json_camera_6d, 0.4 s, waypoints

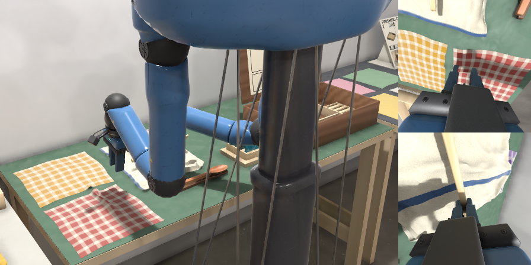R -129 52 1831, -21 52 83, -55 -76 34, 12. L -268 104 1586, -9 83 54, 57 49 -66, 30. Base. Camera 1678, -1 -91 -42
{"right": {"position": [-0.129, 0.052, 1.831], "rotation": [-0.809, 0.383, -0.445, -0.549, -0.763, 0.342], "gripper": 0.012}, "left": {"position": [-0.268, 0.104, 1.586], "rotation": [0.813, -0.252, 0.525, 0.574, 0.490, -0.655], "gripper": 0.030}, "base": [0.000, 0.000, 0.000]}

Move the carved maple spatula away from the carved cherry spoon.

{"right": {"position": [-0.147, 0.058, 1.839], "rotation": [-0.861, 0.347, -0.371, -0.471, -0.819, 0.327], "gripper": 0.009}, "left": {"position": [-0.268, 0.104, 1.586], "rotation": [0.813, -0.252, 0.524, 0.574, 0.490, -0.656], "gripper": 0.030}, "base": [0.000, 0.000, 0.000]}
